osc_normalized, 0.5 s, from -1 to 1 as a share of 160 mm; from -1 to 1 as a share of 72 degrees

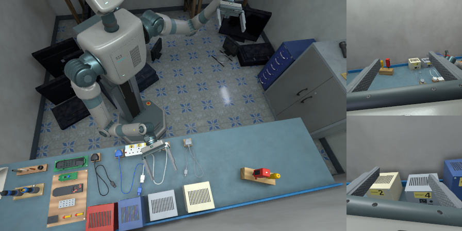R 644 -295 237, 89 -42 -17, -45 -83 -33, 128. L 437 488 549, 63 -77 -7, -76 -64 11, 128. Base. Camera 718 -341 1150, -26 33 -91, 75 66 3

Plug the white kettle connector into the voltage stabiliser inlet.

[-0.380, -0.315, -0.479, -0.080, 0.269, -0.166, -1.00, 0.000, 0.000, 0.000, 0.000, 0.000, 0.000, -1.00, 0.000, 0.000, 0.000]
